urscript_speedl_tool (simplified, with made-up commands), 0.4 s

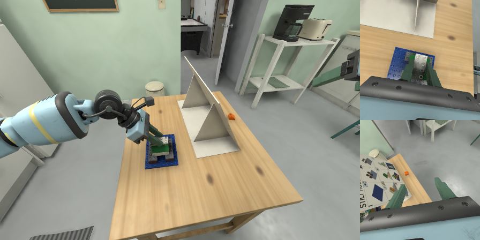R 360 140 278, 17 68 71, 97 0 -23, 74. L -78 386 325, 59 81 7, 14 -1 -99, 31. Base. Camera 479, 0 67 74, 100 0 0

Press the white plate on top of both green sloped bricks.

right: speedl(in_tool([0.000, 0.000, 0.000, 0.00, 0.00, 0.00]), a=5)
right: rq_move(84)
left: speedl(in_tool([-0.014, -0.001, 0.020, 0.00, 0.00, 0.00]), a=5)
left: rq_move(207)
set_base([0.000, 0.000, 0.000])
